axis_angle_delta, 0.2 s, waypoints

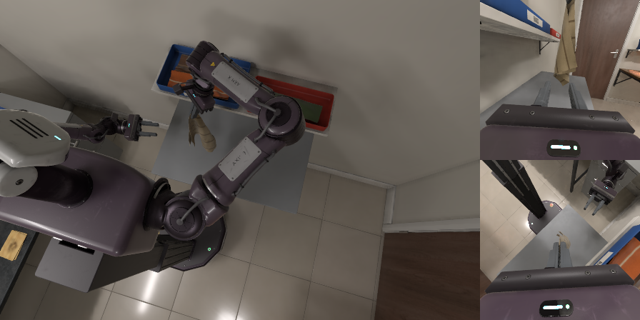R 416 -75 1197, -34 28 -90, 64 77 0, 2. L 390 135 977, 19 -98 1, -98 -19 0, 36. Base. Camera 62 -351 2041, 27 8 -96, 28 -96 0

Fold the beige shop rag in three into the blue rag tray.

right position: 0.0 0.0 0.0; gripper: 0.3
base: 0.0 0.0 0.0
